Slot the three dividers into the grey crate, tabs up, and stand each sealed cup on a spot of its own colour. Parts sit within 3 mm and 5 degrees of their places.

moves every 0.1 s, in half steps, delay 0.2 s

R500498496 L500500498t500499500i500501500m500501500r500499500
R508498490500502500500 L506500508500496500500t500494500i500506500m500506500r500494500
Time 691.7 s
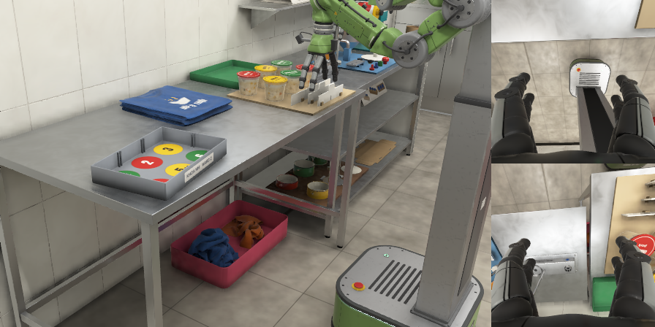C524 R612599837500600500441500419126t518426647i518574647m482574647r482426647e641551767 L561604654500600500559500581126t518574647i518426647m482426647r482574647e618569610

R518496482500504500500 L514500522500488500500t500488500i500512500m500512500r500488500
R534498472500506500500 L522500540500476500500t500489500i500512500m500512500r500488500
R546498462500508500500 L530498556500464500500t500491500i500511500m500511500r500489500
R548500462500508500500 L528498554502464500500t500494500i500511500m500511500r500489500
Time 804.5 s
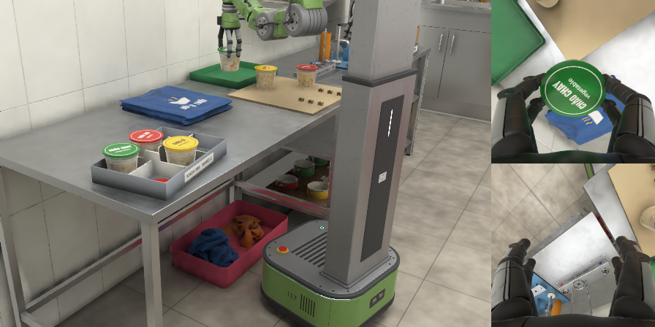C524 R631599834500600500407500464126t518426647i518574647m482574647r482426647e618564764 L485605757500600501536501407076t519548647i518456646m482457646r482544646e526569697

L433498384
Re500502500 L437498382e502480458
L443500380e502486462
L447500378e498498468
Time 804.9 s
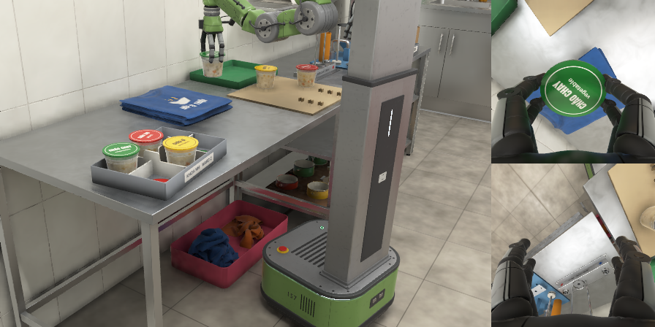C524 R631599834500600500407500464126t518426647i518574647m482574647r482426647e618564764 L470605734500600501536501407076t519548647i518456646m482457646r482544646e526569686

L453500376e496504472
L457498374
L465498372
L471498370
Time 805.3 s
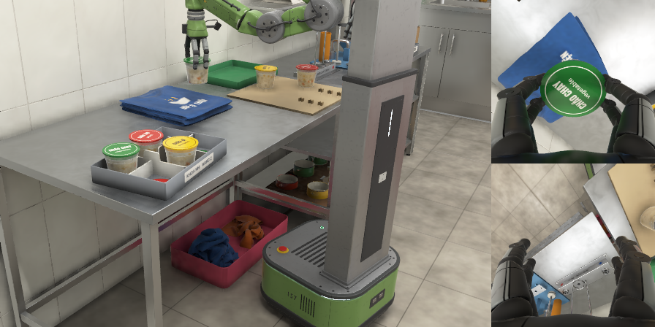C524 R631599834500600500407500464126t518426647i518574647m482574647r482426647e618564764 L459605708500600501536501407076t519548647i518456646m482457646r482544646e526567679

L479498366e494502474
L487498366e492506474
L495498366
L503498366
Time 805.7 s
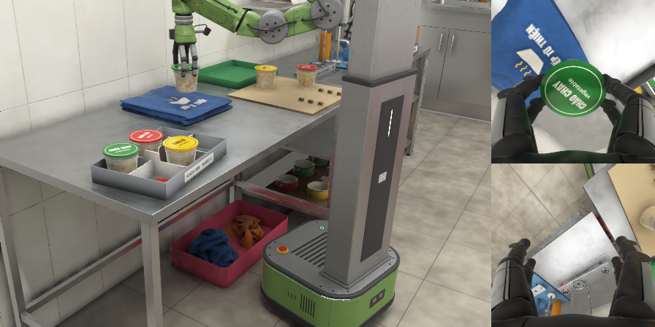C524 R631599834500600500407500464126t518426647i518574647m482574647r482426647e618564764 L452605681500600501536501407076t519548647i518456646m482457646r482544646e525567673

L513498368e496498472
L523498368e498498472
L531496370e502496472
L539496372
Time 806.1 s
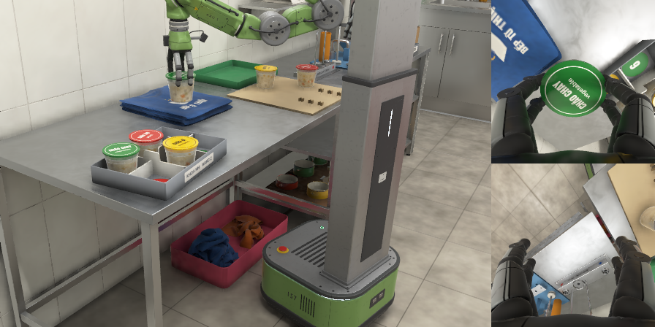C524 R631599834500600500407500464126t518426647i518574647m482574647r482426647e618564764 L453605653500600501536501407076t519548647i518456646m482457646r482544646e524567667

L549498374
L555500378e504500468
L555504392
L553510410
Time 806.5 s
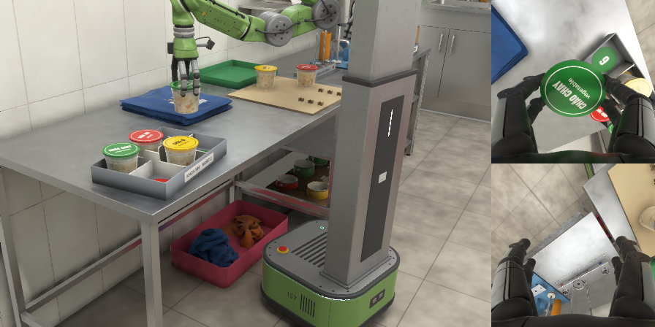C524 R631599834500600500407500464126t518426647i518574647m482574647r482426647e618564764 L460605626500600501536501407076t519548647i518456646m482457646r482544646e525566661

L538518440
L522526468
L508518488
L502504496
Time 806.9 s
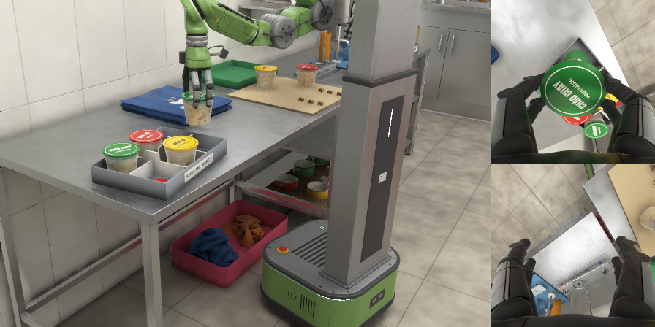C524 R631599834500600500407500464126t518426647i518574647m482574647r482426647e618564764 L471607607500600501536501407076t519548647i518456646m482457646r482544646e526567655

hold
hold
hold
hold
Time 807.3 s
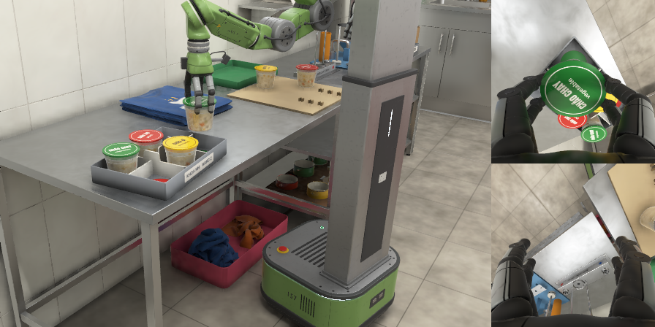C524 R631599834500600500407500464126t518426647i518574647m482574647r482426647e618564764 L471610606500600500536500407076t519548647i518456646m482457646r482544646e526569655

L504498500
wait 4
L502498500
hold
hold
hold
L502514500
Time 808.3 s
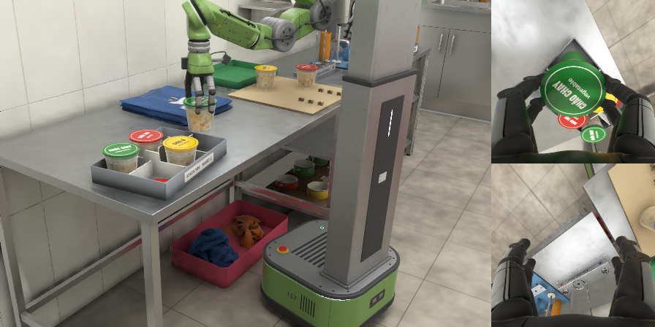C524 R631599834500600500407500464126t518426647i518574647m482574647r482426647e618564764 L472610606500600500536500407076t519548647i518456646m482457646r482544646e526569655

L500534500
L500556500
L500568500t499485499i501527495m501527495r501472495e508530506
L502568500i501527495m501527495r501472495
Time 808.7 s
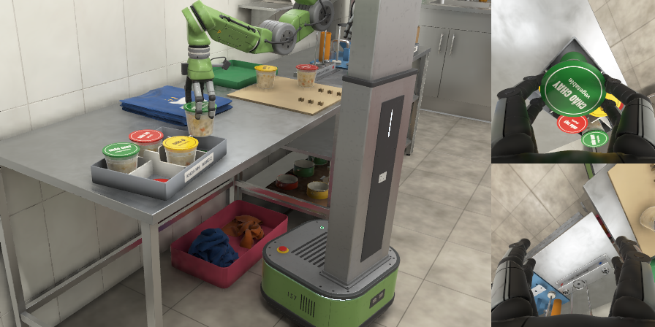C524 R631599834500600500407500464126t518426647i518574647m482574647r482426647e618564764 L472616606500600500536500407076t519548647i518456646m482457646r482544646e527571656

L502558500i501527495m501527495r501472495
L502540500i501527495m501527495r501472495
L502524500i501527495m501527495r501472495
L504510500i501527495m501527495r501472495
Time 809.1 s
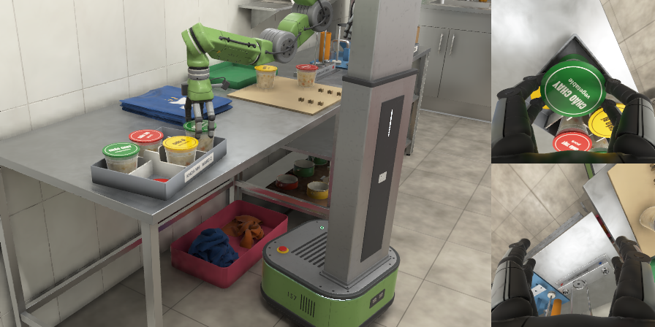C524 R631599834500600500407500464126t518426647i518574647m482574647r482426647e618564764 L472630606501600500536500407075t519548647i518456646m482457646r482544646e528578657

L502502500i501527495m501527495r501472495
Li501527496m501527496r501472496
Li501527496m501527496r501472496
Li501527496m501527496r501472496
Li501527495m501527495r501472495
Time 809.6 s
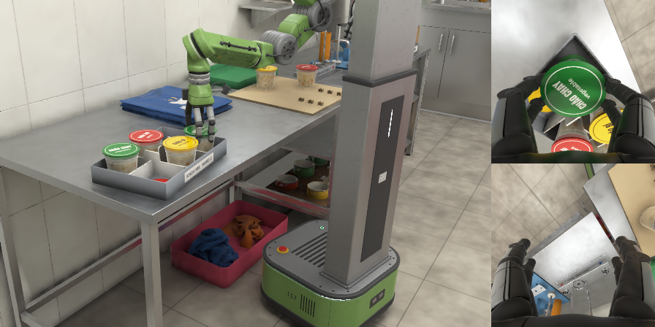C524 R631599834500600500407500464126t518426647i518574647m482574647r482426647e618564764 L472632606500600500536500407075t519548647i518456646m482457646r482544646e528580657

L502500500t500489500i501520498m501521497r501479498
Lt500496500i500507500m500507500r500493500
L502498500t500501500i500499500m500499500r500501500
Lt500501500i500499500m500499500r500501500
Lt500501500i500499500m500499500r500501500
L500498500t500502500i500498500m500498500r500502500
Lt500505500i500493500m500493500r500507500
Lt500510500i500488500m500488500r500512500
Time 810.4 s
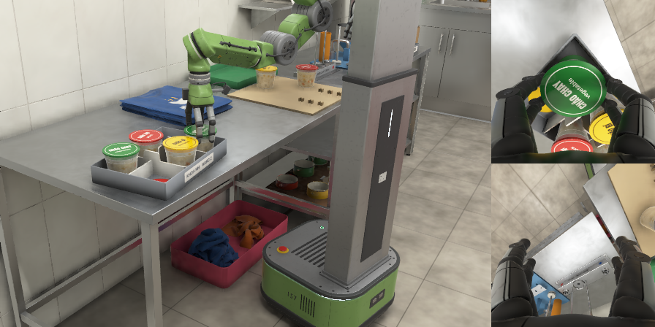C524 R631599834500600500407500464126t518426647i518574647m482574647r482426647e618564764 L472632606500600500536500407081t519551647i518454647m482455647r482547646e528580657

L500496500t500507500i500491500m500490500r500509500
L500478500t500502500
L500456502t500498500r500501500
L490440518
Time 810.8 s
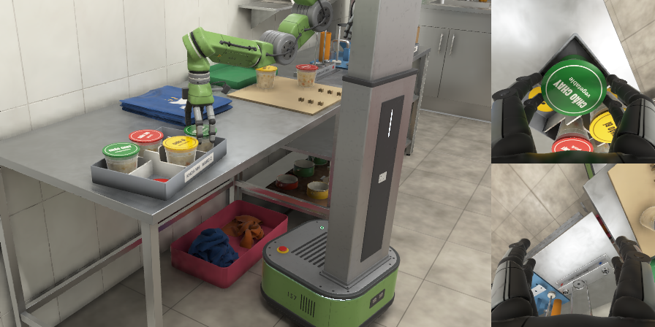C524 R631599834500600500407500464126t518426647i518574647m482574647r482426647e618564764 L472631606500600500536500407100t519559647i518444647m482444647r482557647e528579657

L476436542500504500500
L457458574502514500500
L445484600502524498500
L445498614500528498500
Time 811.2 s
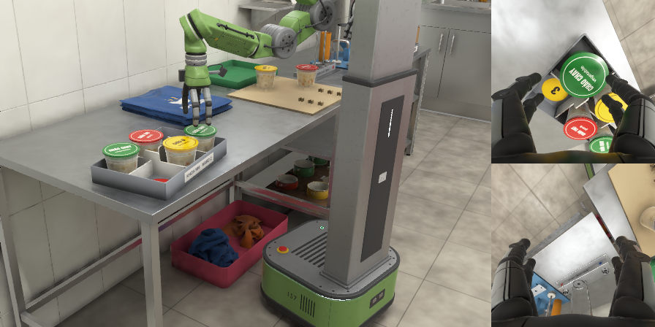C524 R631599834500600500407500464126t518426647i518574647m482574647r482426647e618564764 L468619612499600499534500406098t519557647i518443647m482443647r482557647e527575658

L451500620502528500500
L459500622502526502500
L467500622502526502500
L477500624502528500500
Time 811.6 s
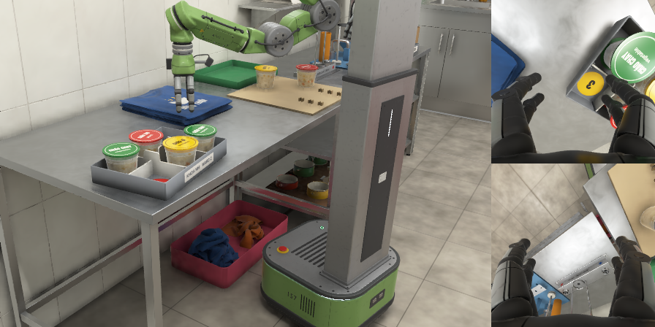C524 R631599834500600500407500464126t518426647i518574647m482574647r482426647e618564764 L456618637500600500514499401098t519557647i518443647m482443647r482557647e526574663

L485500626502528500500
L493500628502528500500
L501500628502528500500e504496524
L511500628504528500500
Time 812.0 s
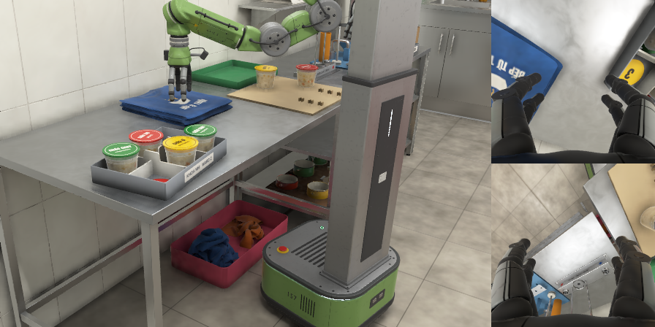C524 R631599834500600500407500464126t518426647i518574647m482574647r482426647e618564764 L451618664500600499494499400098t519557647i518443647m482443647r482557647e525575669

L519500626504528502500
L529500626502528502500
L537498624502528500500
L543500620504528498500
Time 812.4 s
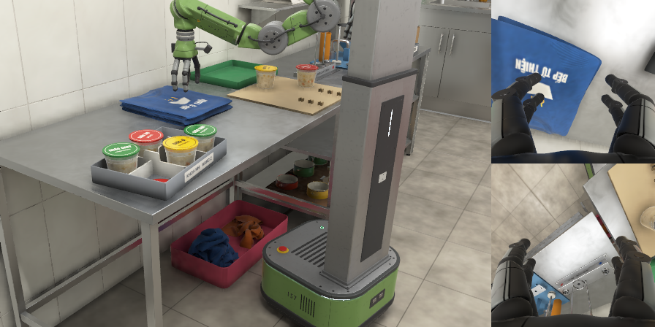C524 R631599834500600500407500464126t518426647i518574647m482574647r482426647e618564764 L454618692500600499473499404098t519557647i518443647m482443647r482557647e526575675

L547500618504526500500
L555500616502526500500
L561500612502528500500
L565498610502528500500
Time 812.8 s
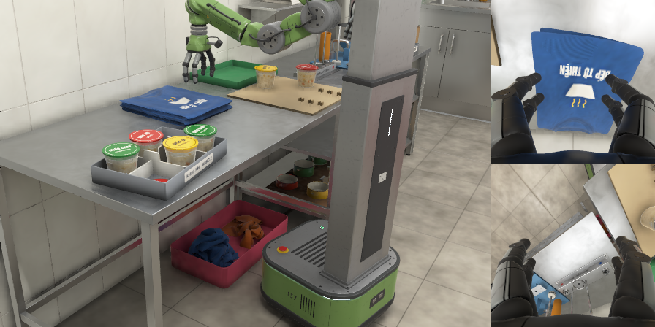C524 R631599834500600500407500464126t518426647i518574647m482574647r482426647e618564764 L463618718500600499455499411098t519557647i518443647m482443647r482557647e527576680

L569498609502528498500
L573500605502528498500
L575500603504528500500e506496540
L579500601504528500500
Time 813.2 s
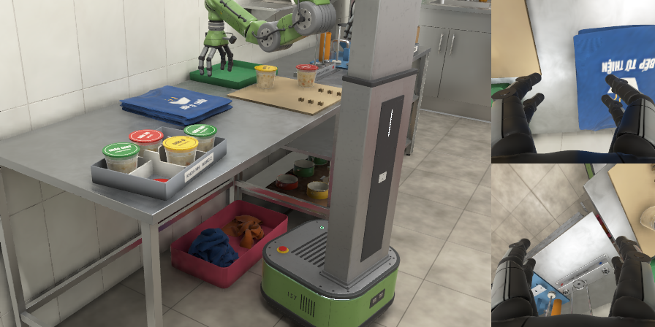C524 R631599834500600500407500464126t518426647i518574647m482574647r482426647e618564764 L477618742500600499437499422098t519557647i518443647m482443647r482557647e528576688

L583498599502528498500
L585500595502528498500
L587498595504528498500
L589498593504528498500
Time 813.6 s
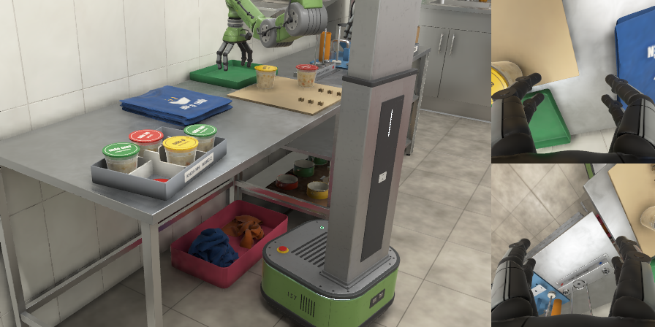C524 R631599834500600500407500464126t518426647i518574647m482574647r482426647e618564764 L495618764500600499422499437098t519557647i518443647m482443647r482557647e529575697

L589498589502526500500
L585500579502524500500
L576500569502522498500
L556502548504516498500
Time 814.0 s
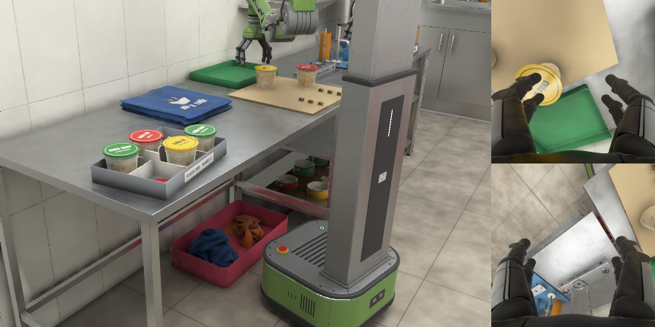C524 R631599834500600500407500464126t518426647i518574647m482574647r482426647e618564764 L514618784500600499411499454098t519557647i518443647m482443647r482557647e533573710

L536504530504512498500
L516502514
hold
hold
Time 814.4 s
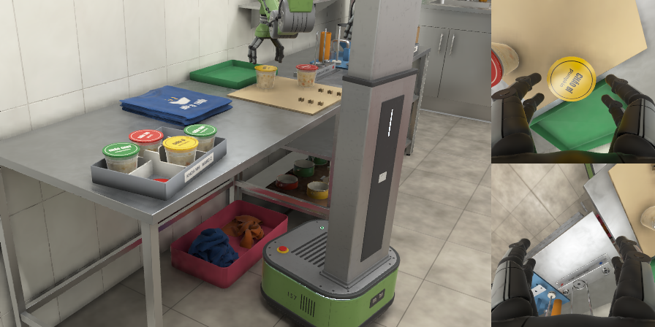C524 R631599835500600500407500464126t518426647i518574647m482574647r482426647e618564764 L525619794500600499407500464098t519557647i518443647m482443647r482557647e536572719

L500500496
hold
hold
hold
L498498496
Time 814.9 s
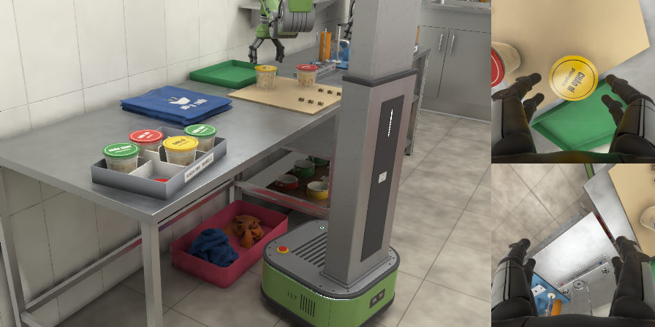C524 R631599834500600500407500464126t518426647i518574647m482574647r482426647e618564764 L525619794501600500407501464098t519557647i518443647m482443647r482557647e536572719

hold
hold
hold
L500522496500500502500
L500546494
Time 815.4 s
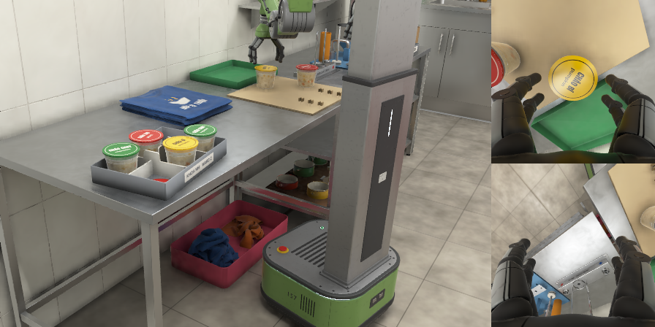C524 R631599834500600500407500464126t518426647i518574647m482574647r482426647e618564764 L524619794501600500407501464098t519557647i518443647m482443647r482557647e536572719

L500552496
L500542498
L500524496
hold
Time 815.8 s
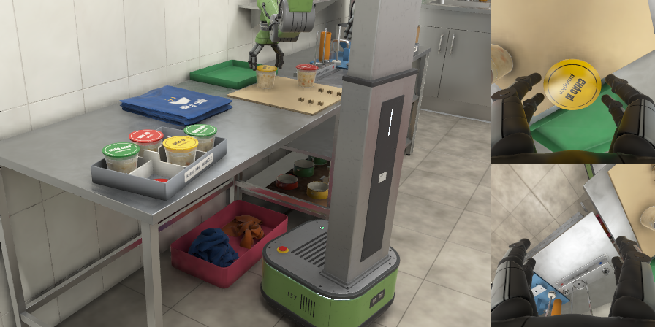C524 R631599834500600500407500464126t518426647i518574647m482574647r482426647e618564764 L524627794500600500407500464098t519557647i518443647m482443647r482557647e537575718

hold
hold
hold
Lt500497500i500503500m500503500r500497500
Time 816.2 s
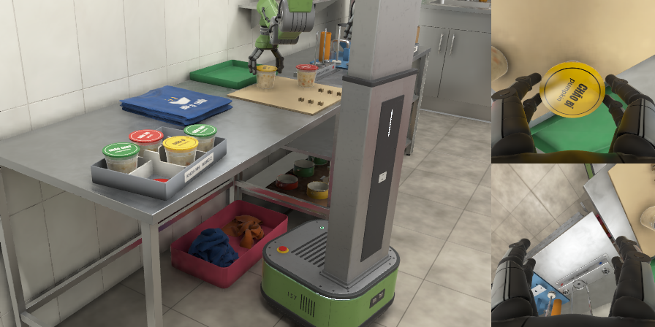C524 R631599834500600500407500464126t518426647i518574647m482574647r482426647e618564764 L524630794500600500407500464098t519557647i518443647m482443647r482557647e537576718

Lt500491500i500508500m500508500r500491500
Lt500488500i500512500m500512500r500488500
Li500511500m500512500r500488500
Lt500495500i500505500m500505500r500495500
Lt500507500i500501500m500502500r500499500
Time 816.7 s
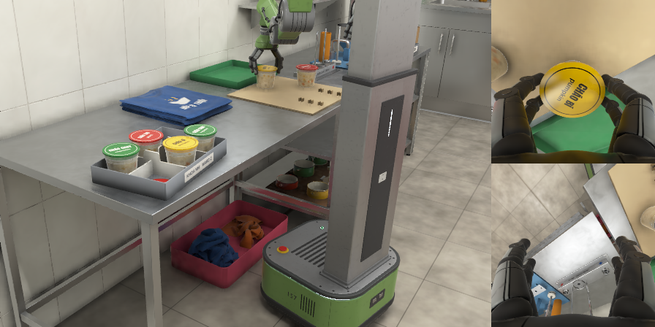C524 R631599834500600500407500464126t518426647i518574647m482574647r482426647e618564764 L524630794500600500407500464079t519547647i518452647m482452647r482548647e537576718

Lt500499501i500512500m500512500r500489500
Lt500489500i500522498m500523498r500478498
L498494498t500482499i500529495m500530495r500470495
L498476498
L500450498t499485499
L498420494t499486499
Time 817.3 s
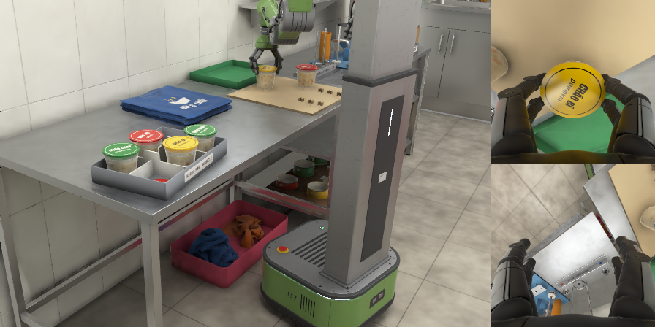C524 R631599834500600500407500464126t518426647i518574647m482574647r482426647e618564764 L524630794500600500407500464075t519547647i518457647m482455647r482545647e537576718

L490396488
L462400466
L432424442
L411458419
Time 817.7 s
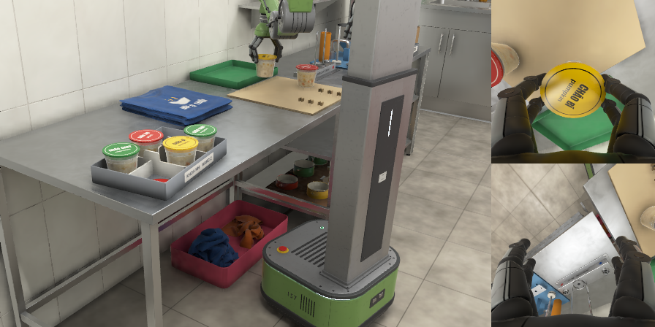C524 R631599835500600500407500464126t518426647i518574647m482574647r482426647e618564764 L523615793500600501407500464074t519547647i518457646m482455647r482544646e536571718

L403482409
L403496401
L407498399
L411498397
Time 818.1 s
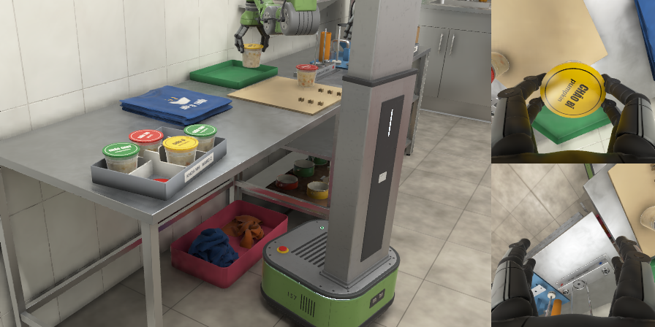C524 R631599834500600500407500464126t518426647i518574647m482574647r482426647e618564764 L506605778500600501407500464074t519547647i518457646m482455647r482544646e531567708

L413496393
L417498389
L421498387
L425498383
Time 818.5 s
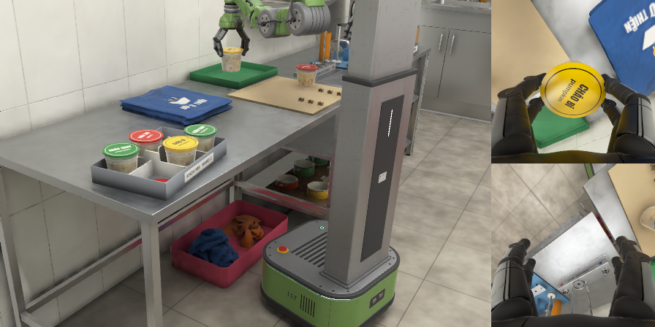C524 R631599834500600500407500464126t518426647i518574647m482574647r482426647e618564764 L487605756500600501407501464074t519547647i518457646m482455647r482544646e528567695

L429498381e496500462
L433498380e494506466
L437498376e494502468
L445498374e494500470
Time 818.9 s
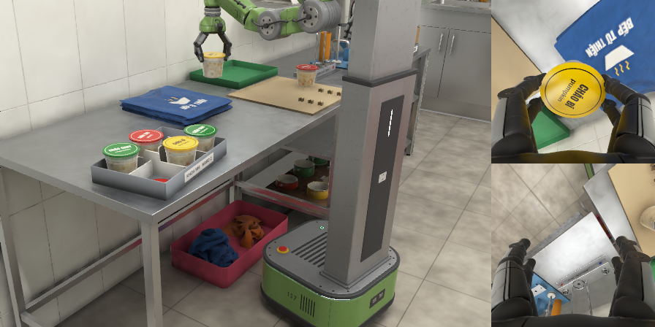C524 R631599834500600500407500464126t518426647i518574647m482574647r482426647e618564764 L471605732500600501407501464074t519547647i518457646m482455647r482544646e527567685

L449498372e492500474
L453498370e490498474
L457496370e486498476
L463496368e484498476
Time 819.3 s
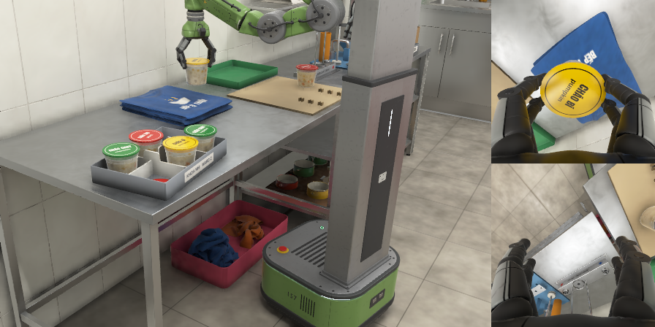C524 R631599834500600500407500464126t518426647i518574647m482574647r482426647e618564764 L458605705500600501407501464074t519547647i518457646m482455647r482544646e526567678

L469496366
L473498364
L477496364
L483496364
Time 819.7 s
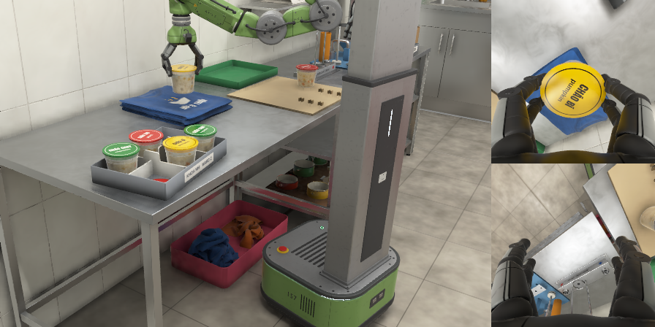C524 R631599834500600500407500464126t518426647i518574647m482574647r482426647e618564764 L450605677500600501407501464074t519547647i518457646m482455647r482544646e523567673

L489496362
L493498362
L497498364
L499502374
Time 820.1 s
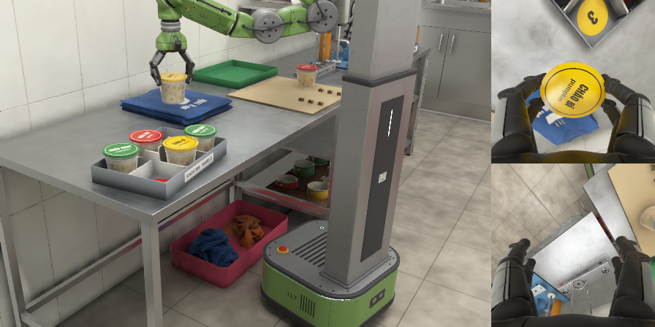C524 R631599834500600500407500464126t518426647i518574647m482574647r482426647e618564764 L446605649500600501407500464074t519547647i518457646m482455647r482544646e518565665

L503508390
L505518424
L504524458
L504516484
